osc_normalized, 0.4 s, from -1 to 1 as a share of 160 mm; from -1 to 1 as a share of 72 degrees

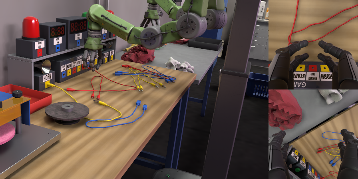R 441 -400 189, 0 0 -100, -87 50 0, 126, tips 18 -74 147, 18 74 147, -18 74 147, -18 -74 147. L 539 151 71, 3 0 -100, -1 100 0, 23, tips 18 20 146, 18 -20 147, -18 -19 147, -18 19 147. Base. Camera -148 1423 461, 32 -89 -32, -93 -37 9

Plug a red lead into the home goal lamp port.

[0.002, 0.000, -0.001, 0.000, 0.000, 0.000, -1.00, 0.000, 0.000, 0.000, 0.000, 0.000, 0.000, 0.000, 0.000, 0.000, 0.000, 0.000, 0.000, -0.028, 0.211, 0.074, -0.002, 0.005, 0.035, 0.63, 0.000, 0.000, 0.000, 0.000, 0.000, 0.000, 0.000, 0.000, 0.000, 0.000, 0.000, 0.000, 0.000, 0.000, 0.000]
